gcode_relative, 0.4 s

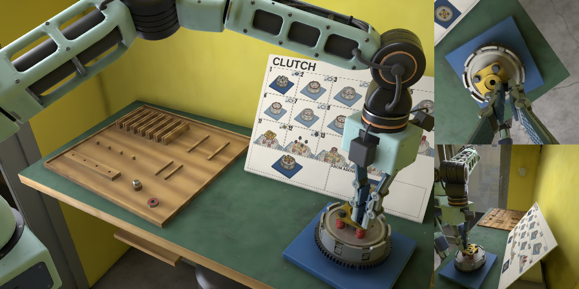R 526 -370 130, 0 0 -100, -21 -98 0, 9. Base. Camera 8 -545 610, 59 60 -54, 69 -73 -6

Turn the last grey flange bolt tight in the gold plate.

G91 G1 X0.5 Y-0.1 Z0.2 A0.0 B0.0 C0.0 S24.2
